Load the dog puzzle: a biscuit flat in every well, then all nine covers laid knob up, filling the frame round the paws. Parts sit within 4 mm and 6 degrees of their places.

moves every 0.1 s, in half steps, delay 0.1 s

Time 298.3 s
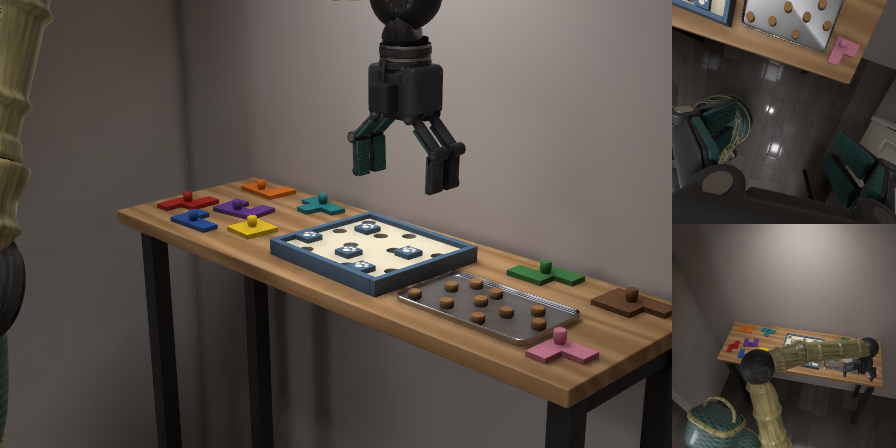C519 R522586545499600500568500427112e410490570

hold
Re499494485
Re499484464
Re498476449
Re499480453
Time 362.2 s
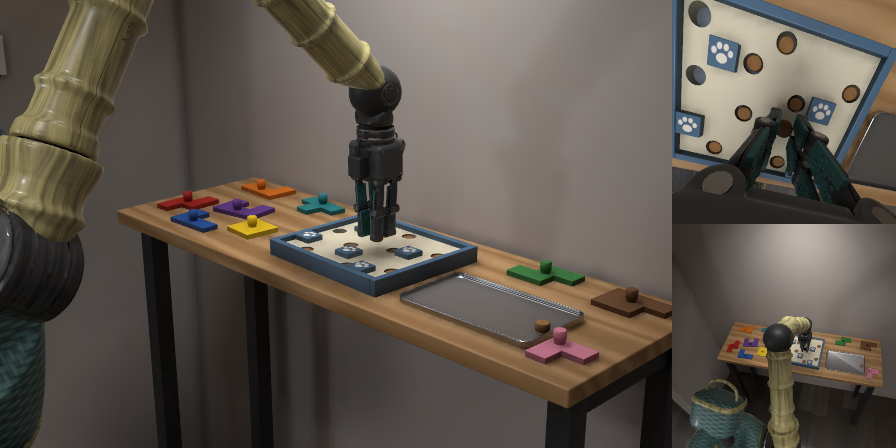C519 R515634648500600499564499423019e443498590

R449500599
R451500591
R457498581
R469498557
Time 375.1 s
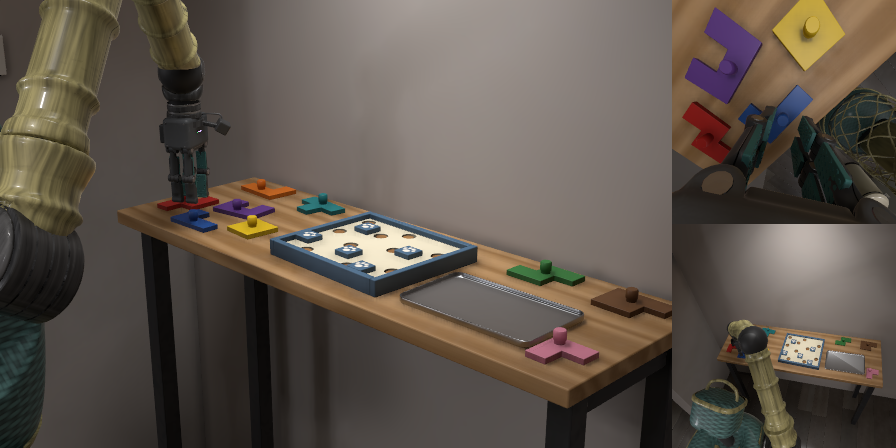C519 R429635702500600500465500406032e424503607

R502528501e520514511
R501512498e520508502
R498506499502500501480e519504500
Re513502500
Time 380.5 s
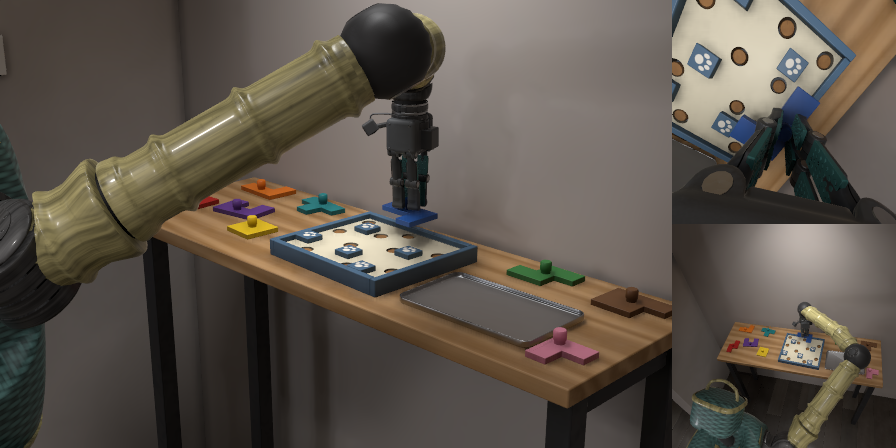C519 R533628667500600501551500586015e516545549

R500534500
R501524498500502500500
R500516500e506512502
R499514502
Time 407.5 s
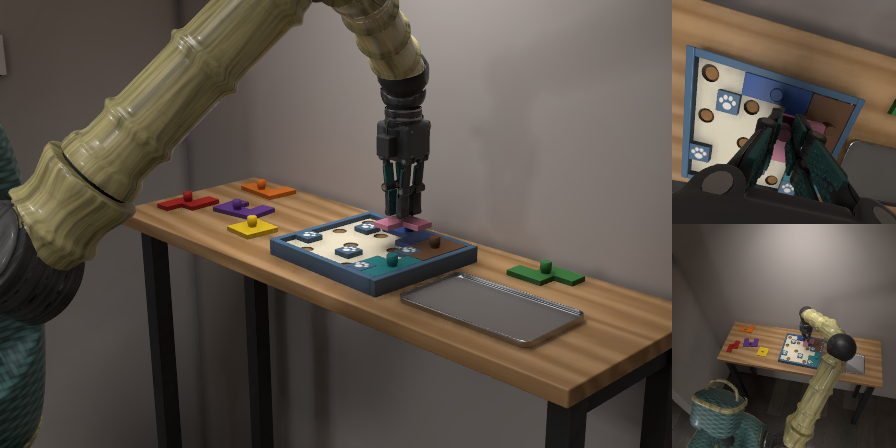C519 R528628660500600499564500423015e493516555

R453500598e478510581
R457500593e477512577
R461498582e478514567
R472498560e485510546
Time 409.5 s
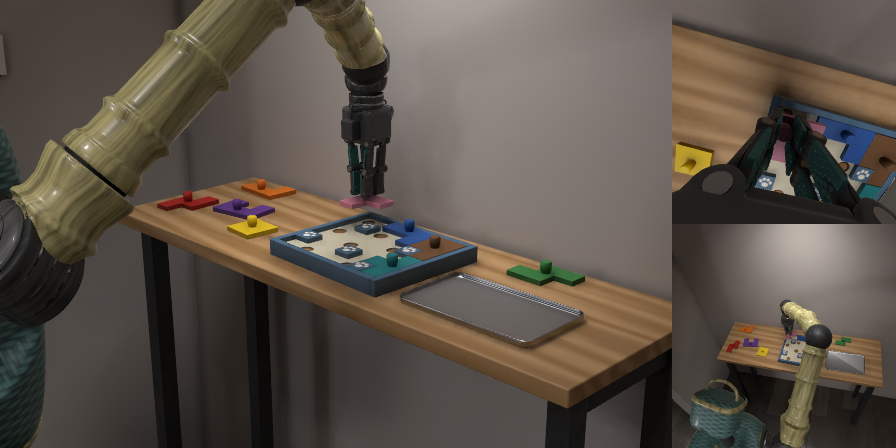C519 R514629688500600500564500423015e486520582

R501526498
R498518499
R500514500
R502514501e506508502
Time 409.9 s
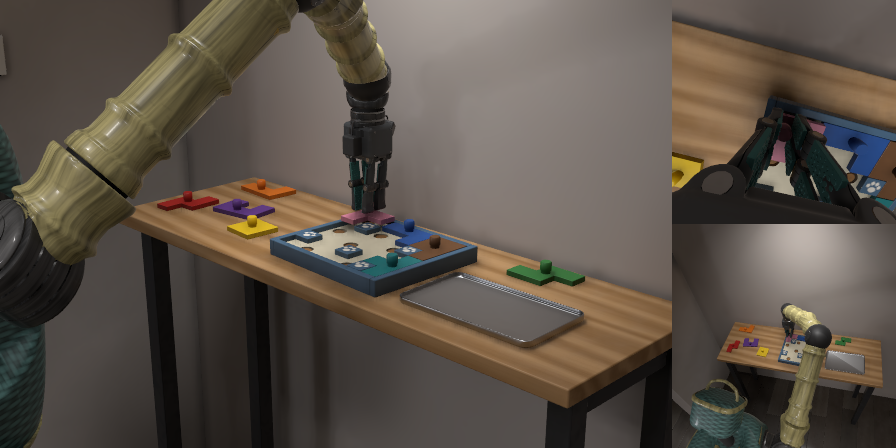C519 R515635687500600500563500423015e487522583

R500514500e506508502
Re504504501
R499502502
hold
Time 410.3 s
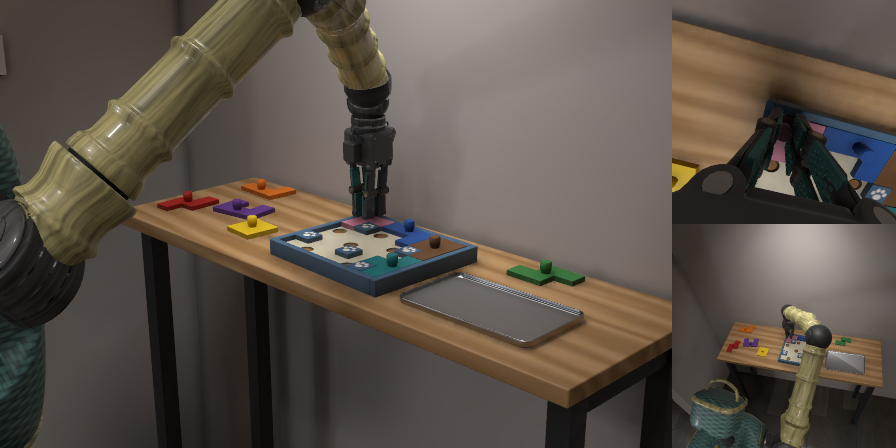C519 R515638687500600500563500423015e488524584

R500502500
R500502500501500498512
hold
hold
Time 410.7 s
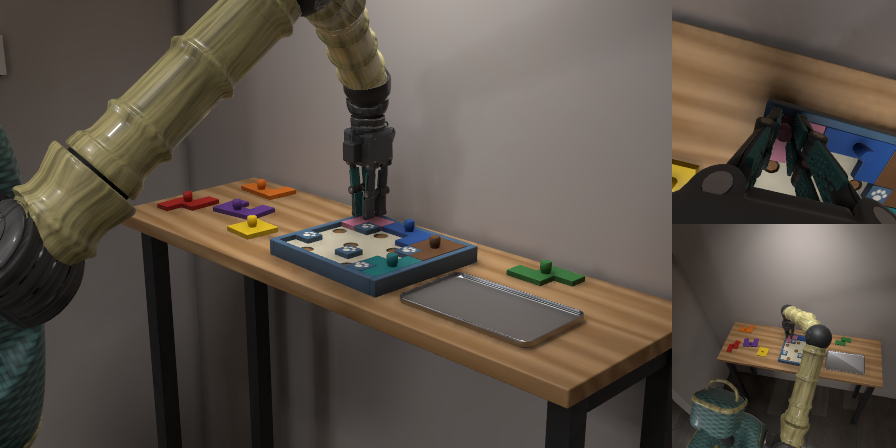C519 R515638687500600500563500423025e488524584

hold
R498498499
R498490499
R500480500500500500505
R500474500
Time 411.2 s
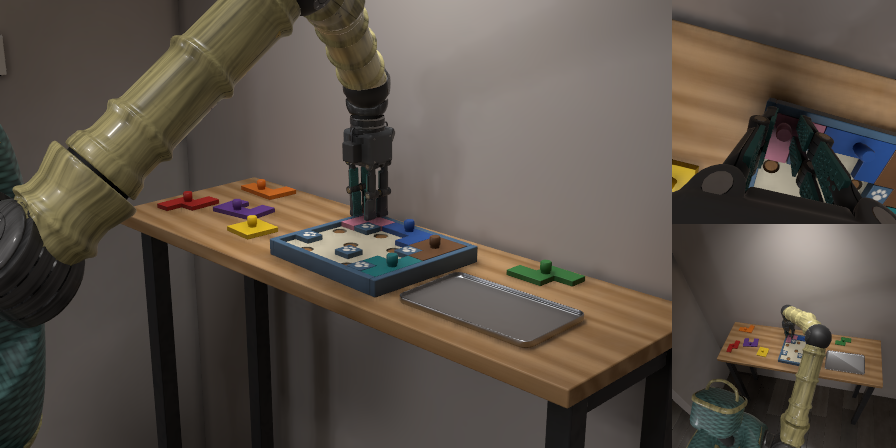C519 R515638687500600500563500423027e488523584

R497472503
R486482517500498500500
R472494533500496500500
R453500554500494500500e484514541
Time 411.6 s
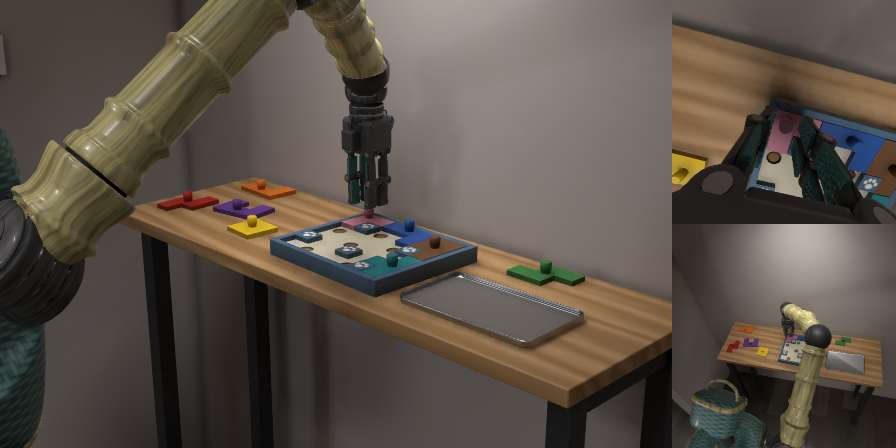C519 R514632689500600500564500423032e486521584

R439500570500490500500
R434500579500488500500
R428500584500488500500
R428500586500488500500e465524568
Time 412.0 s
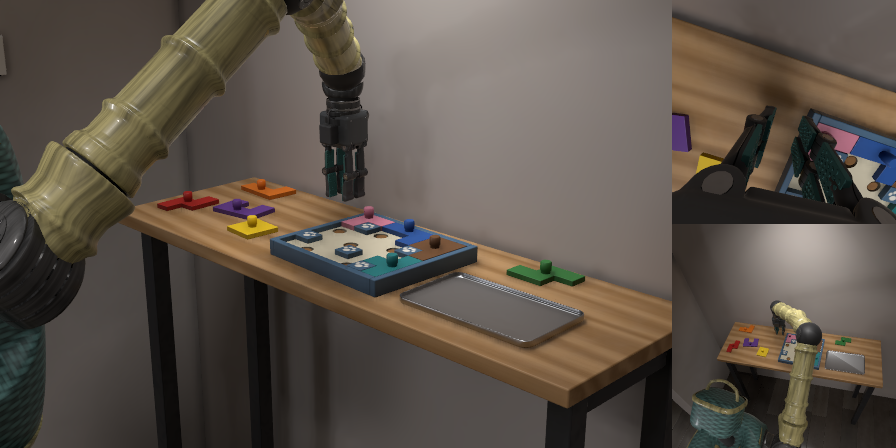C519 R502633703500600500569500427032e481525595

R428500584500490500500e466528567
R428500584500490500500e462530565
R428500584502488501500
R428500584502488501500
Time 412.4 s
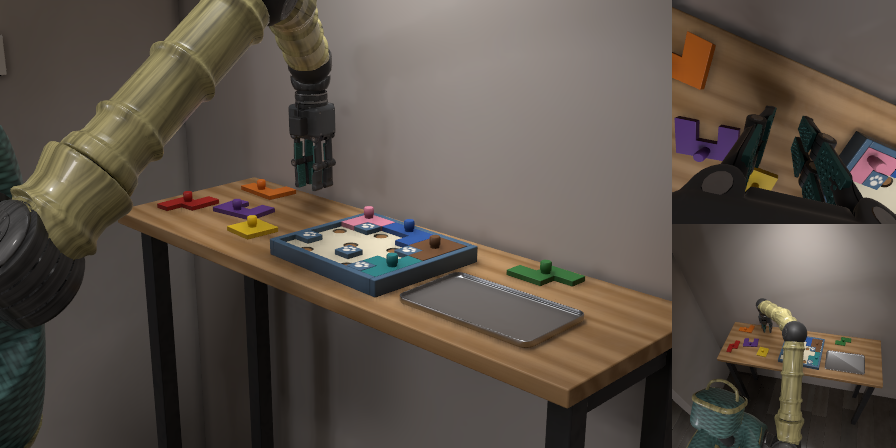C519 R487633721500600499575499433032e472531610

R431500583500488500500
R430500584503488499500
R429502582503490499500e452546562
R433500577500490500500e455554559
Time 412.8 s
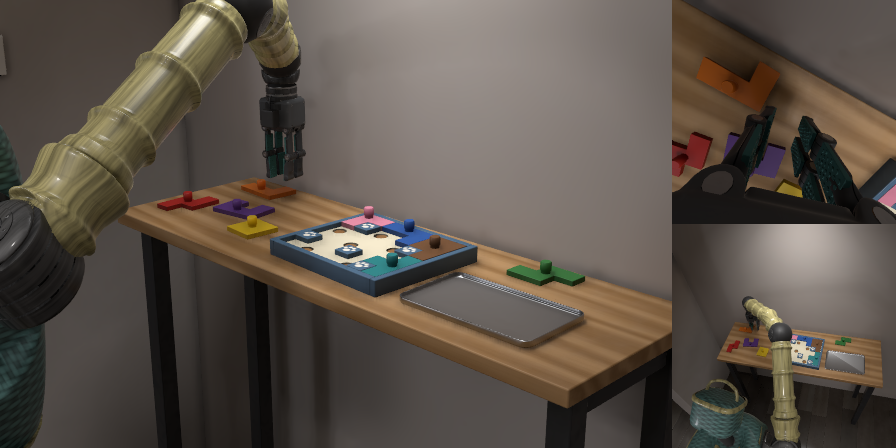C519 R471633740500600500580500441032e462539625

R442500569500490500500
R458500551
R474500529503496499500
R490498511
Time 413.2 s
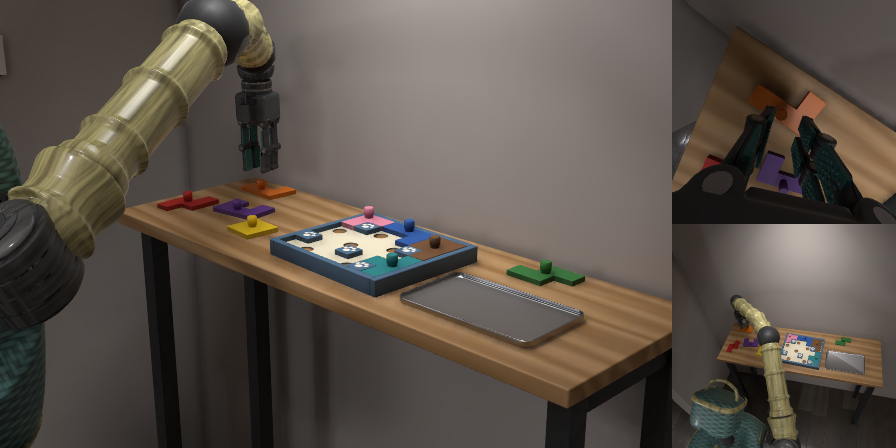C519 R459633754500600499584499446032e452550637

R497500503
hold
hold
R507526498
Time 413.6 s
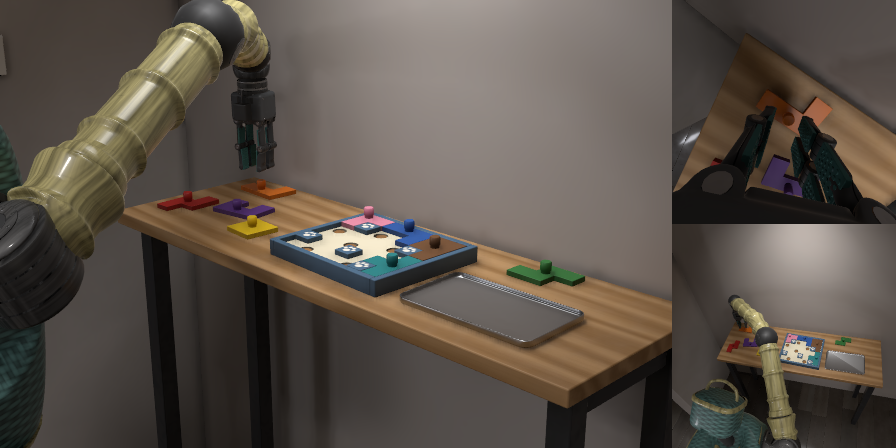C519 R458633756500600500585500447032e451551638

R513552498
R510552501
R504530501
R498512499
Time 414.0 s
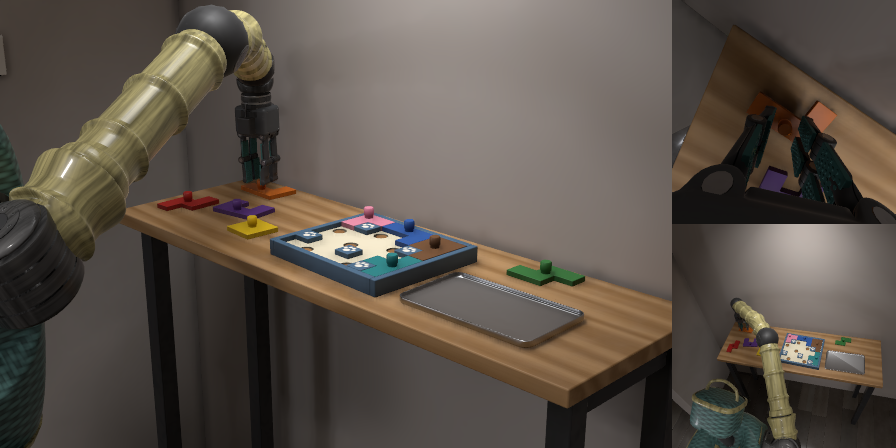C519 R459641756500600500585500447032e452554639

R499506497
R500504500
hold
R500498500500500500480
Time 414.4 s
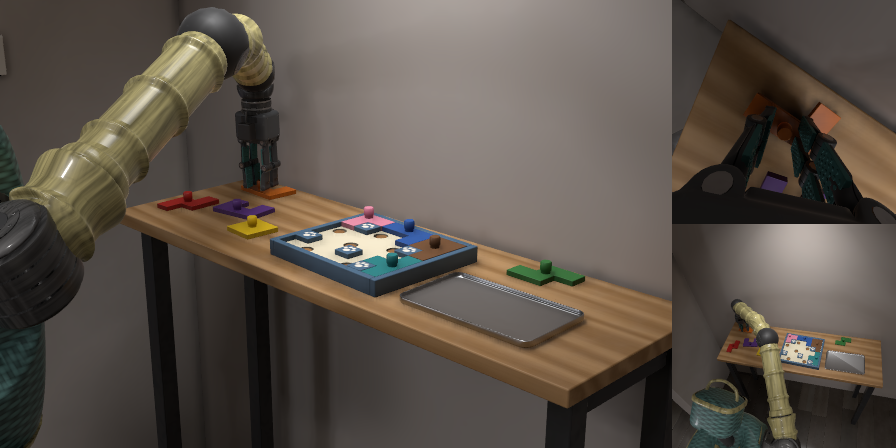C519 R459643756500600500585500447032e452554639

hold
hold
hold
R500498500500500500495
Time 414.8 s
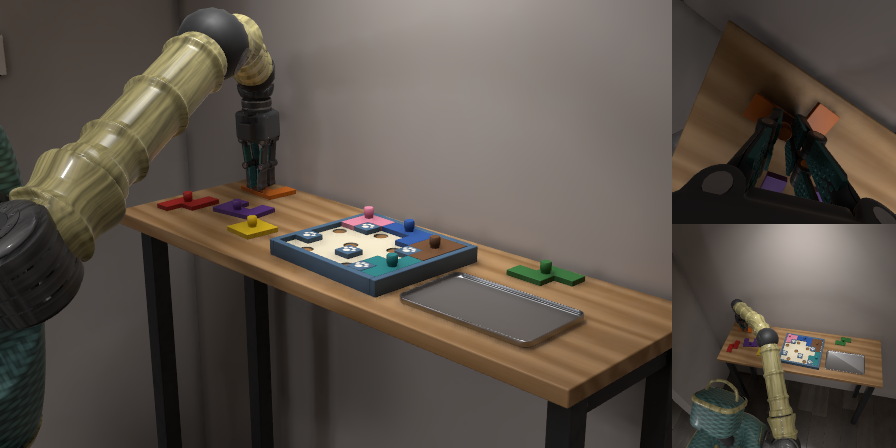C519 R459643756500600500585500447016e452555639

R500490500
R499478497
R501456492
R506442483
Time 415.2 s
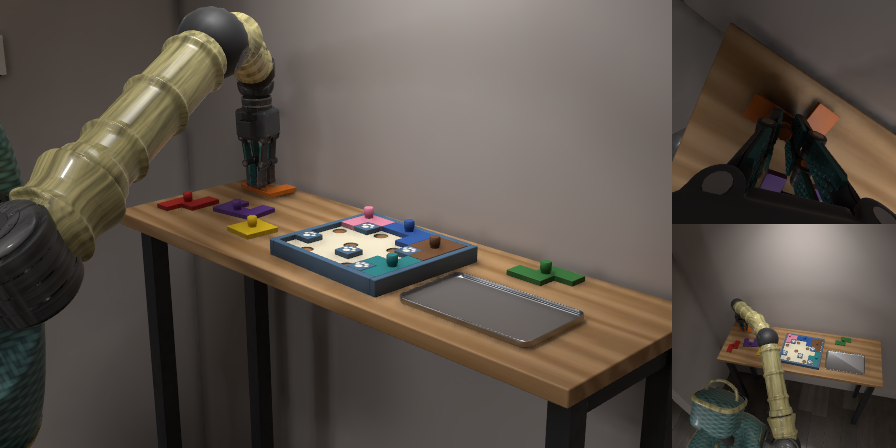C519 R459641756500600500585500447015e452553639

R514442458e526446458
R522454432e541432438
R532472409
R534488395
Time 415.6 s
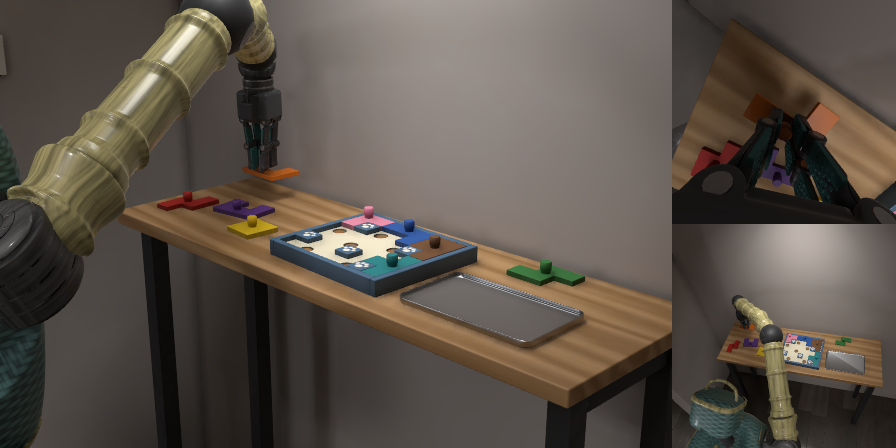C519 R462630747501600500585500447015e456542630

R534496389499498502500
R536498390
R538500390497500501500e545450414
R536500390e543456415
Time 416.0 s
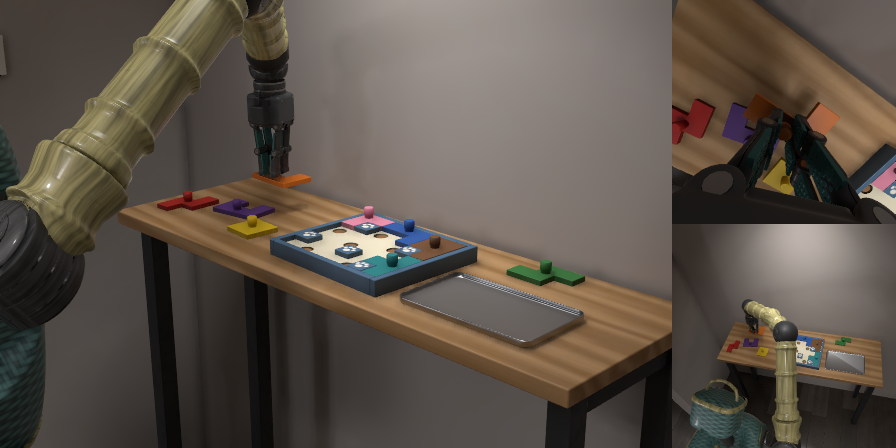C519 R469628724500600501585500447015e466526611

R536500390e539458414
R536500390e535462413
R536500390e533466412
R536500392497498501500e529470411
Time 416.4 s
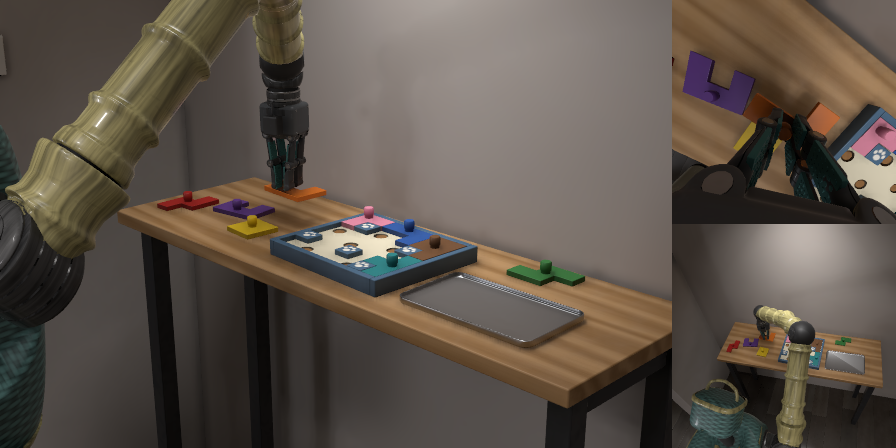C519 R477628700500600501585500447015e474516592

R536498392e527474410
R536500392e526476408
R536500390e524480407
R536500392e520482406
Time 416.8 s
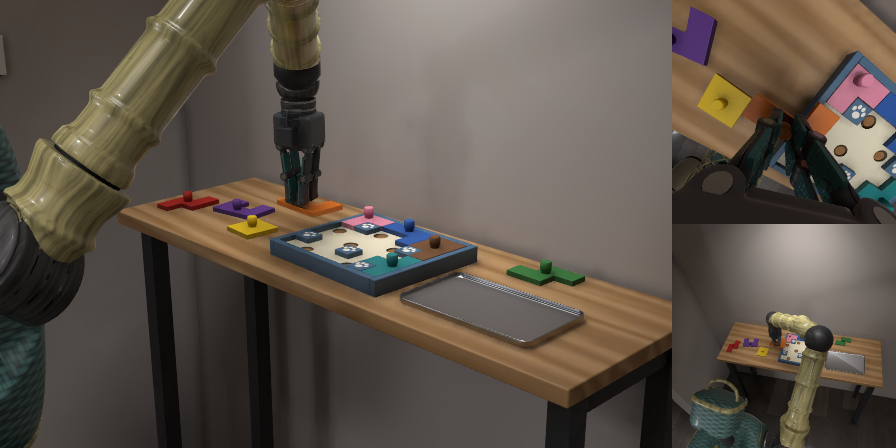C519 R485628677500600501585501448015e480510571

R536500392e519486403
R536500392e517490403
R534500397e514494406
R530498409498498499500e511496415
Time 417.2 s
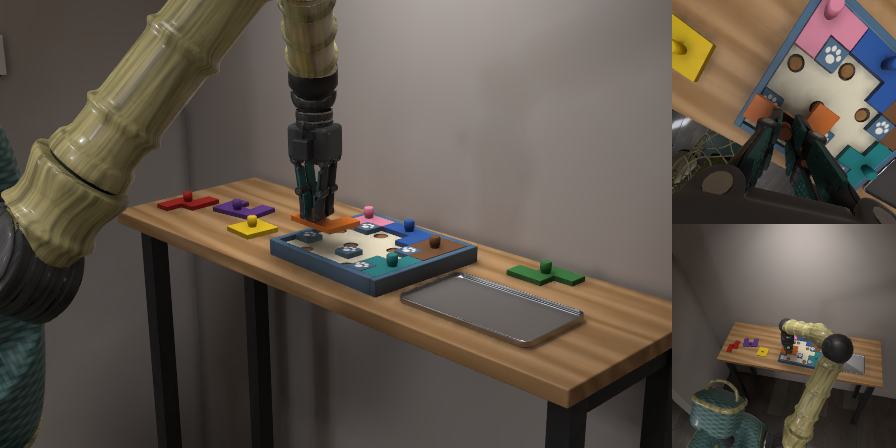C519 R492628653500600501585501448015e485507550

R522498433e507498439
R516500459
R508502484
R501500496
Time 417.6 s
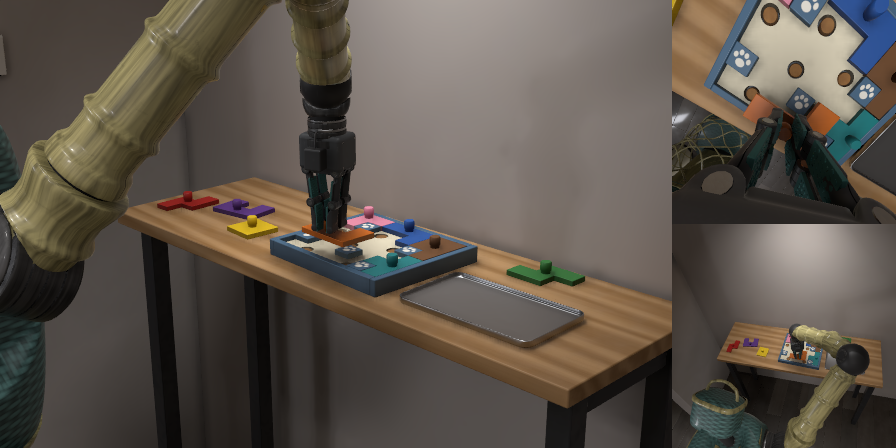C519 R497628638500600501586500449015e487507535

hold
hold
R502516501500502500500
R504530501
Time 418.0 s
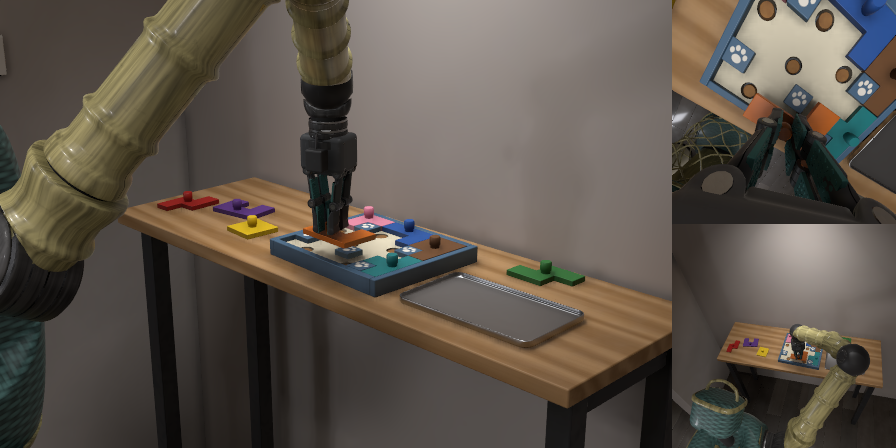C519 R497628637500600500586500449015e486507535

R504532501500502500500
R502522501
R498516499
R498514499
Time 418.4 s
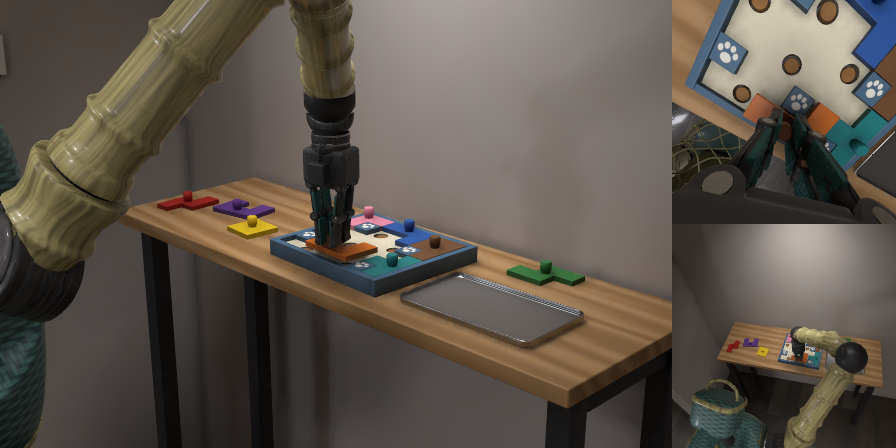C519 R498634637500600500585500448015e488508538

R500516500
R501514498e508508502
R499508497
hold
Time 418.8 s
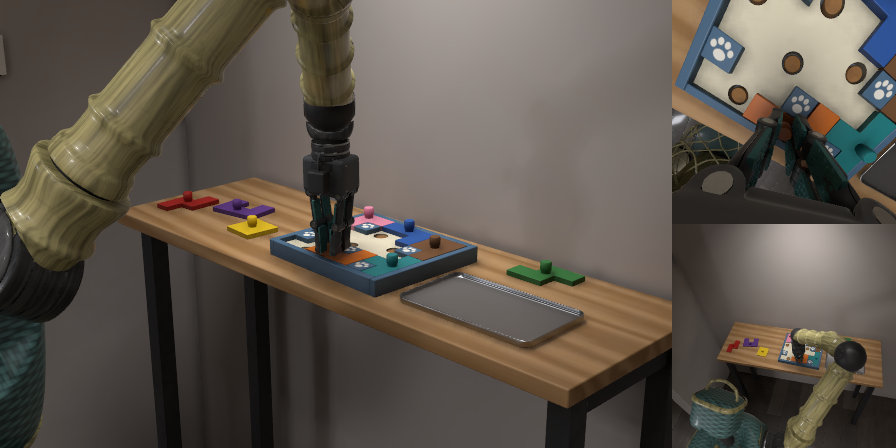C519 R498637637500600500585500448015e488509540

hold
hold
R500504500500500500512
hold
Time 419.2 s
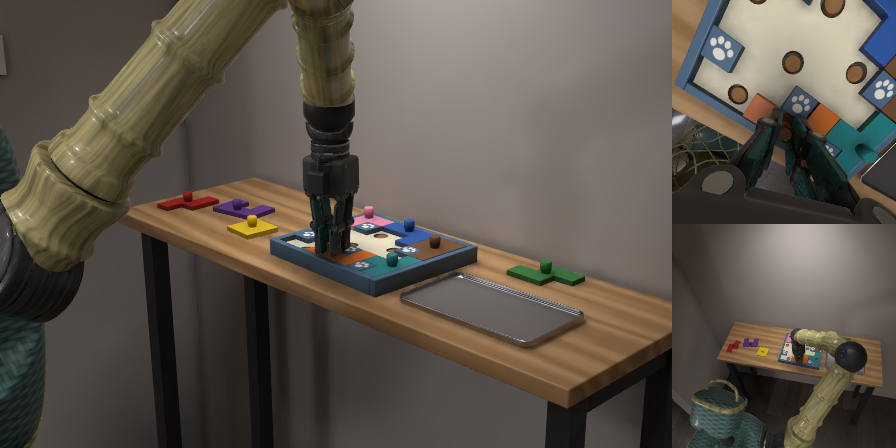C519 R498637637500600500585500448016e489509539

hold
hold
R498492499
R498486499
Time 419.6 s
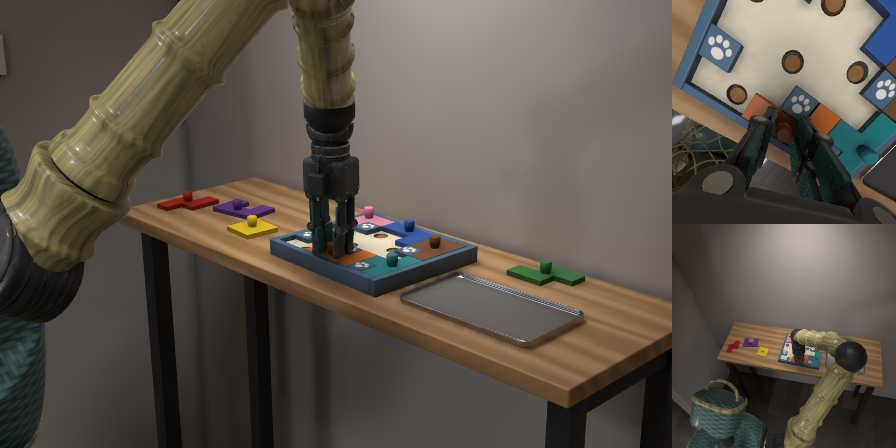C519 R498638637500600500585500448027e489509540

R500480500
R500476500
R497480503
R492488510500502500500
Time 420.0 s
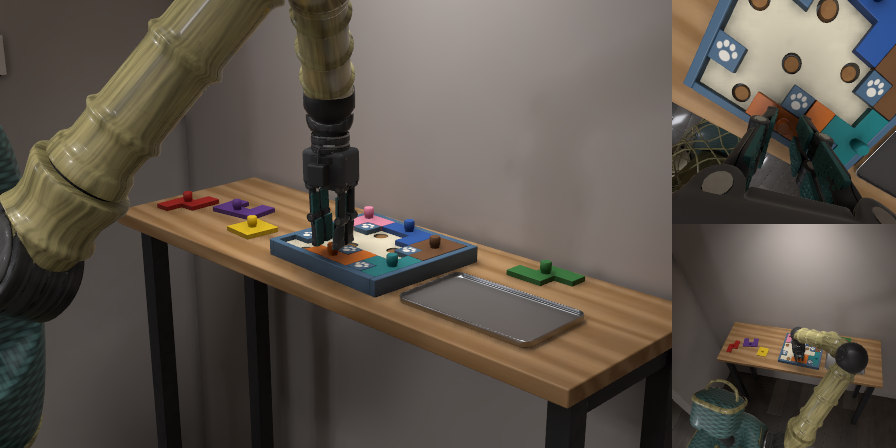C519 R498633637500600500585500448027e488508538

R481496525500504500500
R469500544500508500500e489494547
R454500563500510500500e481494565
R445500577500512500500e472492579
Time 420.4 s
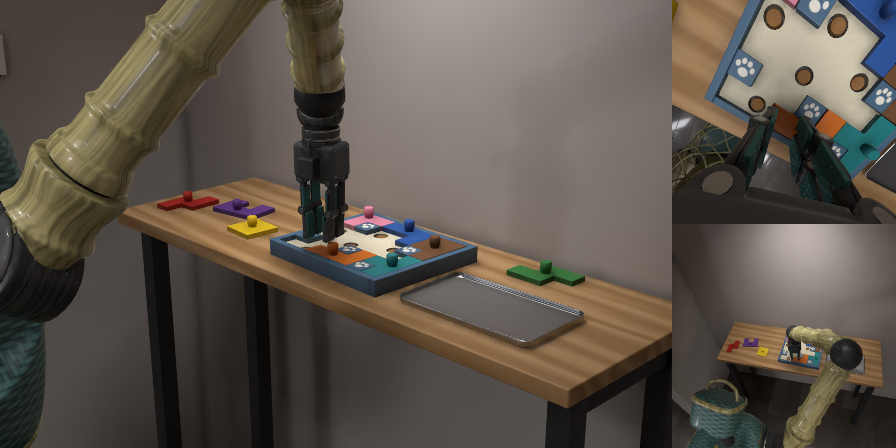C519 R493633644500600500583500444027e485507543

R439500583500514500500e466492586
R437500584500514500500e463494587
R437500583502514501500e461496582
R437498584502514501500e459500581
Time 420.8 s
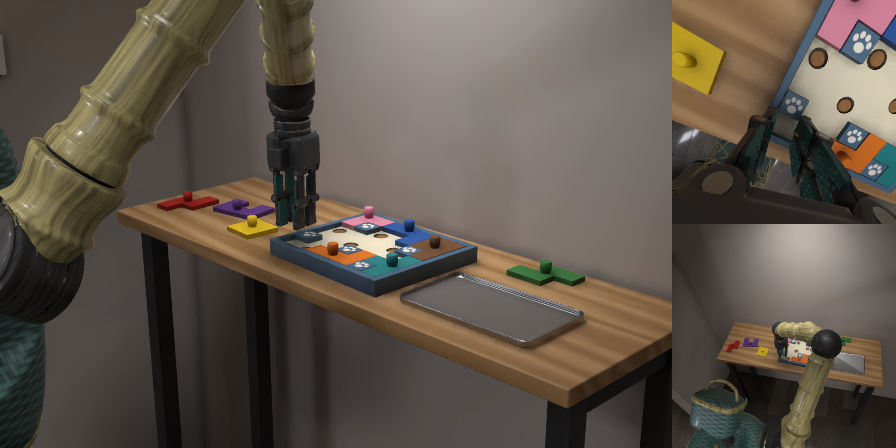C519 R480633662500600499577499436027e478505561

R438498585502514501500e459502579
R438500585502514501500e457506579
R443500578500514500500e458508570
R447500573500514500500e460510565
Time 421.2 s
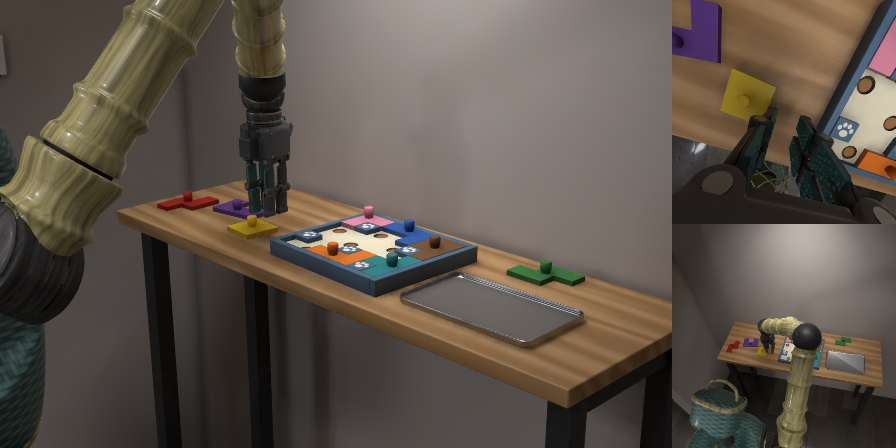C519 R467633680500600500569500428027e469505579

R458500558502510501505e469508549
R470500539502506501500e479506531
R486498518e491504514
R496500507e499500504
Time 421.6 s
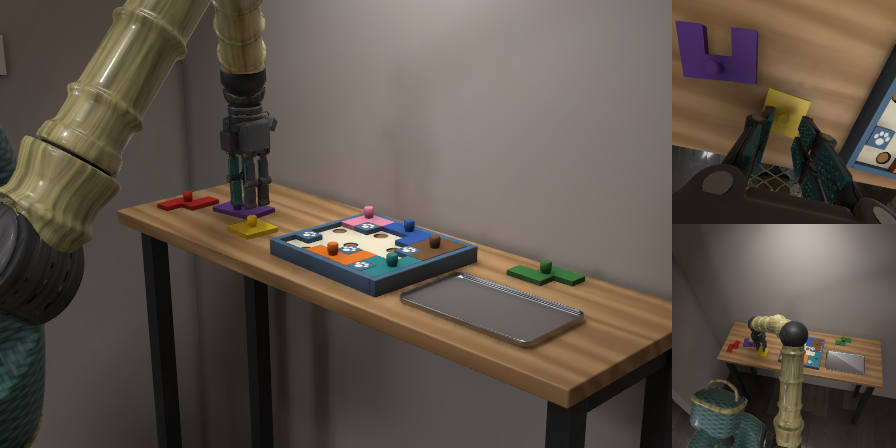C519 R459633691500600499564499423032e462507591

R499500502e501498498
Re501500498
hold
hold
hold
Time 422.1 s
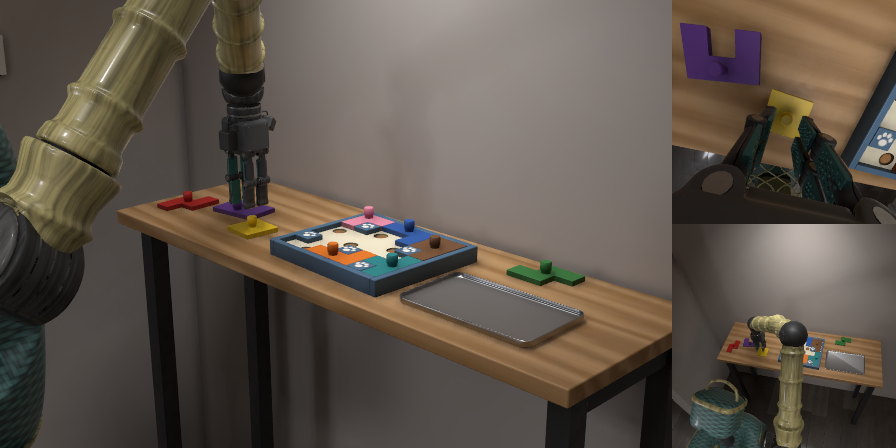C519 R458633692500600500564500424032e461507592

R504526499
R506550500
R504548499
R502528501
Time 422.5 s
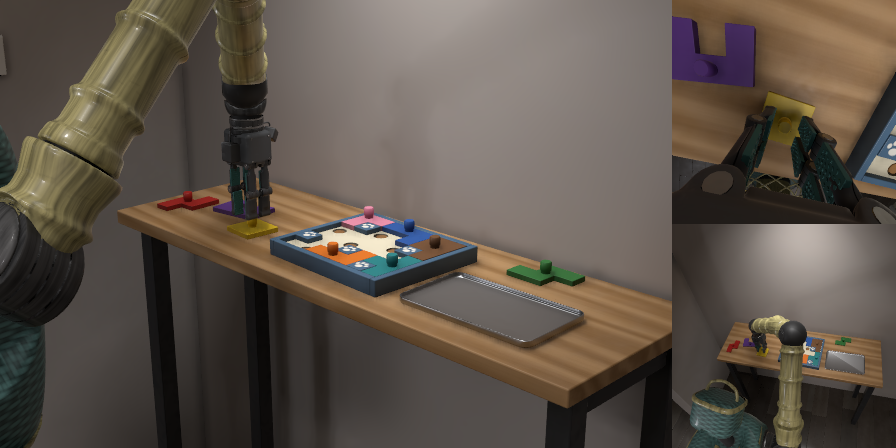C519 R459640692500600499564500424032e462509594

R499514497
Re506504502
R500502500
hold
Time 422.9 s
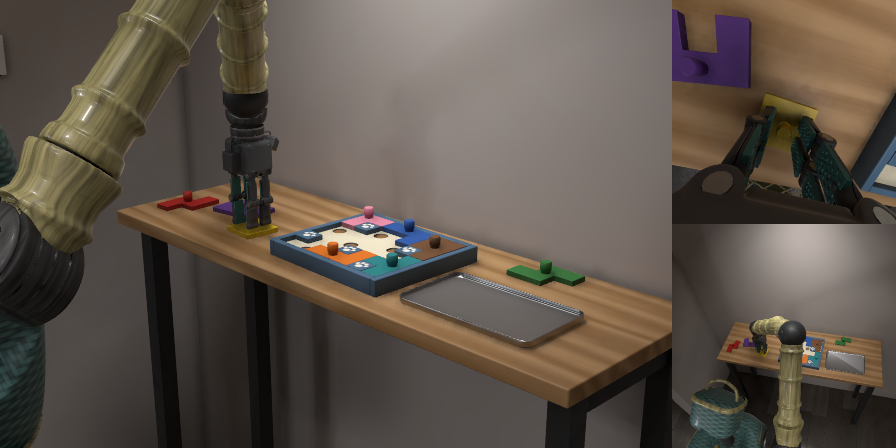C519 R459643692500600500564500424032e463511596

hold
R499500502500500500480
hold
hold
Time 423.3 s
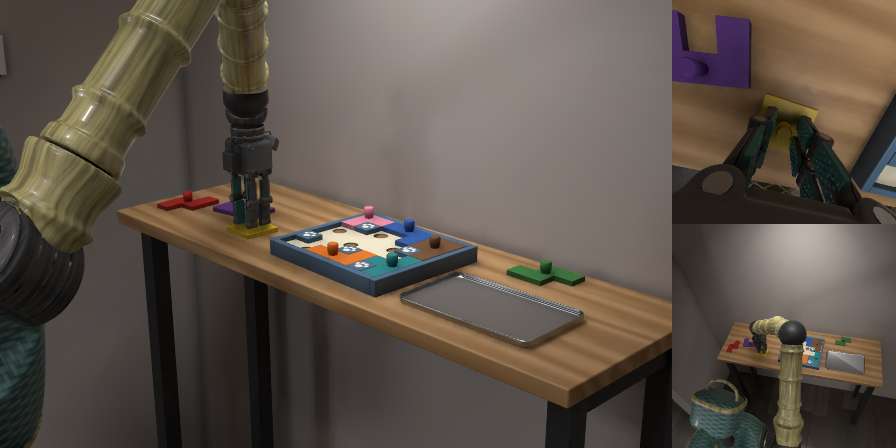C519 R459643692500600500564500424018e463511596

R498498499501500498495
R498494499
R500486500
R503470499
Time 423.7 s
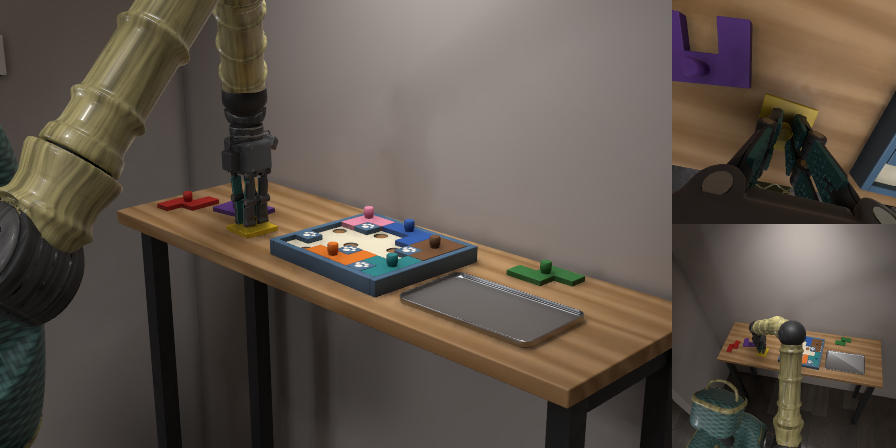C519 R459642692501600500564500424015e462511596

R508450494
R523442487
R544446474e528486448
R569464462499500502500
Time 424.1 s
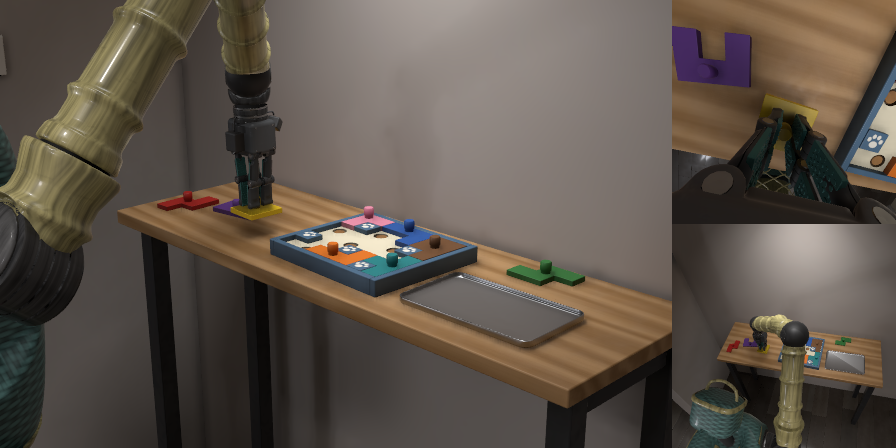C519 R463631690501600500565500424015e462507590

R587482453499498502500
R593492448
R595498447498498499500e549508447
R592500450e548512449
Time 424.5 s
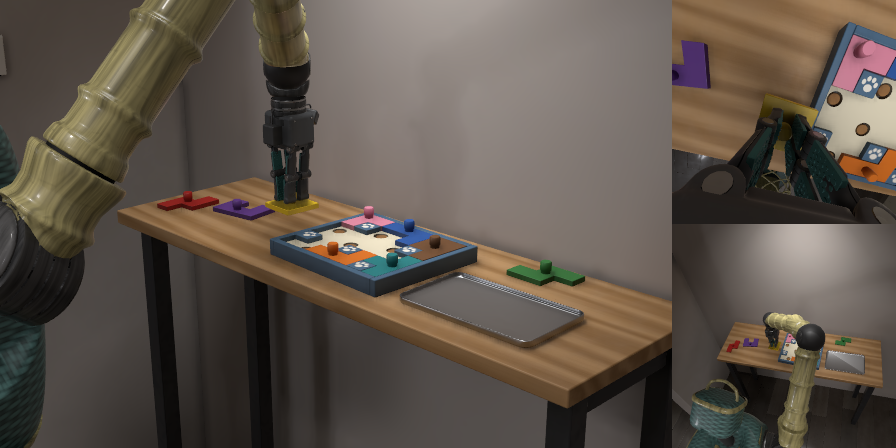C519 R482628679499600500565501424015e472507578

R586500455501498498500e541512452
R569500464501498498500
R544498474
R523500487
